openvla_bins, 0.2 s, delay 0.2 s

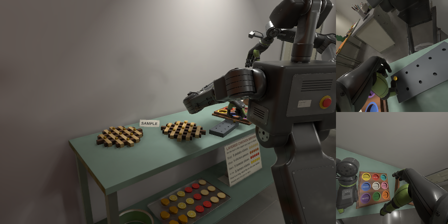R 478 -255 1245, 0 95 32, -22 -32 92, 96, tips 15 -12 123, 21 106 124, 4 106 125, -13 107 122, -28 104 102. L 383 41 1259, -1 95 33, -78 -21 59, 14, tips 17 -27 107, 17 -67 108, 6 -44 74, -10 -40 66, -21 -39 59. Base. Camera 484, 0 -95 -32

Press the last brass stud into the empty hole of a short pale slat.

128 128 128 128 128 128 255 128 128 128 128 128 128 128 128 128 128 128 128 128 128 128 129 130 130 128 128 128 36 128 128 128 128 128 128 128 128 128 128 128 128 128 128 128 128 128 128
